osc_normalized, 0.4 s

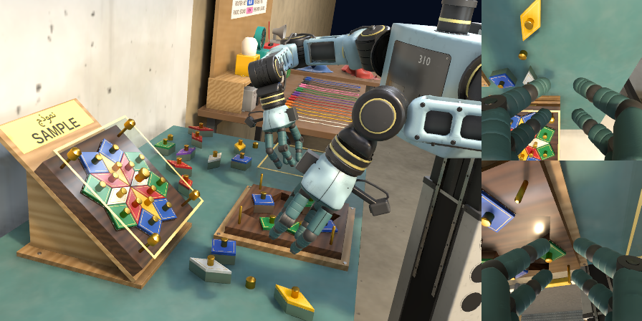R 301 -162 110, -29 30 -91, -73 -68 1, 22, tips 18 -19 131, 19 19 132, -19 18 131, -19 -18 131. L 474 290 175, 37 -21 -91, 50 87 0, 21, tips 19 19 131, 19 -19 131, -19 -19 131, -19 19 131. Base. Camera 741 875 522, -27 -89 -36, -96 25 10

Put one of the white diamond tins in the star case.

[0.284, -0.509, -0.002, 0.007, -0.007, -0.112, 0.61, 0.000, 0.000, 0.000, 0.000, 0.000, 0.000, 0.000, 0.000, 0.000, 0.000, 0.000, 0.000, 0.000, 0.000, 0.000, 0.000, 0.000, 0.000, 0.62, 0.000, 0.000, 0.000, 0.000, 0.000, 0.000, 0.000, 0.000, 0.000, 0.000, 0.000, 0.000, 0.000, 0.000, 0.000]
